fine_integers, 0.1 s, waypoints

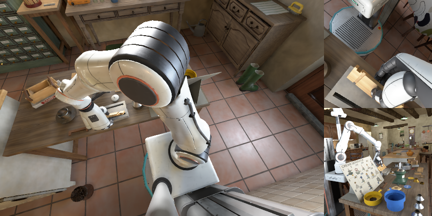R 382 373 84, 56 4 -83, -83 -5 -56, 8, tips 23 57 174, 33 87 176, 8 85 177, -15 61 80, -32 59 73. Base. Camera 3 141 739, 46 -13 -88, -27 -96 0
38187,37337,8355,-19353,18126,-5495,767,2280,5662,17401,3254,8663,17636,845,8455,17659,-1470,6124,7978,-3167,5892,7271,0,0,0

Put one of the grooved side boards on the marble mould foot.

38499,37371,11819,-17414,19694,-4930,0,2275,6443,17110,3258,8152,17528,829,8001,17492,-1500,6160,7942,-3111,5886,7264,-5,-2,0
